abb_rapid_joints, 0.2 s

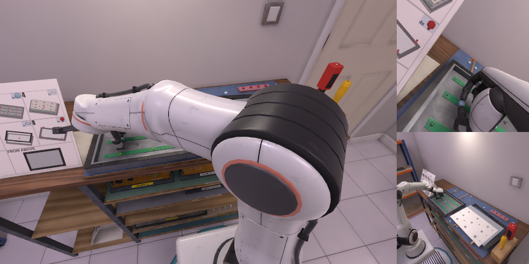R joints -44 4 111 -54 49 58, 529 341 17, 4 1 -100, 100 -1 4, 5, tips 24 47 154, 30 83 156, 9 63 91, -14 61 81, -31 59 74. Torso joints 320. Base. Head -11 46. Camera 19 141 538, 68 -14 -72, -20 -98 0
MoveAbsJ [-44.4,4.4,110.7,-54.2,49.2,58.0], vmax, fine, tool0;
g_MoveTo 5.2;
Set_thumb [24.3,46.8,153.9];
Set_index [29.6,83.4,156.0];
Set_middle [8.9,63.0,91.0];
Set_ring [-14.4,60.8,81.4];
Set_little [-31.1,59.1,73.9];
Set_torso [320.2];
Set_base [0.0,0.0,0.0];
Set_head [-11.5,45.9];

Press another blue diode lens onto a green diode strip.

MoveAbsJ [-44.4,4.5,110.0,-53.9,49.9,56.8], vmax, fine, tool0;
g_MoveTo 8.5;
Set_thumb [24.2,46.5,153.7];
Set_index [30.5,91.9,161.7];
Set_middle [8.9,62.9,91.0];
Set_ring [-14.6,60.8,81.3];
Set_little [-31.0,59.0,74.1];
Set_base [0.0,-0.1,0.0];
